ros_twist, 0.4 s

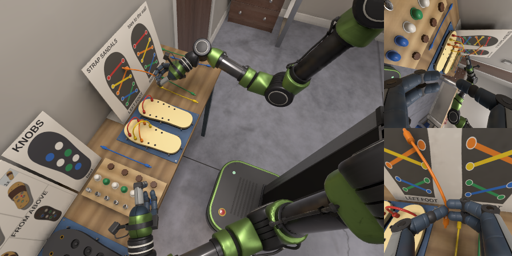R 668 -170 918, 83 17 -53, 21 -98 1, 0, tips 0 -8 130, 12 6 131, -12 6 131. L 463 274 974, 37 -81 -45, 33 -34 88, 26, tips 0 22 129, 12 -21 131, -12 -21 130. Base. Camera 303 363 1586, 16 -46 -87, -93 -37 3

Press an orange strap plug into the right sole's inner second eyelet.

right_twist: {linear: {x: -0.001, y: -0.002, z: -0.055}, angular: {x: 0.00, y: 0.00, z: 0.00}}
right_gripper: {position: 0.000}
right_thumb: {thumb_x: 0.000, thumb_y: 0.000, thumb_z: 0.000}
right_index: {index_x: 0.000, index_y: 0.000, index_z: 0.000}
right_middle: {middle_x: 0.000, middle_y: 0.000, middle_z: 0.000}
left_twist: {linear: {x: 0.000, y: 0.001, z: -0.054}, angular: {x: 0.00, y: 0.00, z: 0.00}}
left_gripper: {position: 0.026}
left_thumb: {thumb_x: 0.000, thumb_y: 0.000, thumb_z: 0.000}
left_index: {index_x: 0.000, index_y: 0.000, index_z: 0.000}
left_middle: {middle_x: 0.000, middle_y: 0.000, middle_z: 0.000}
cmd_vel: {linear: {x: 0.000, y: 0.000}, angular: {z: 0.000}}
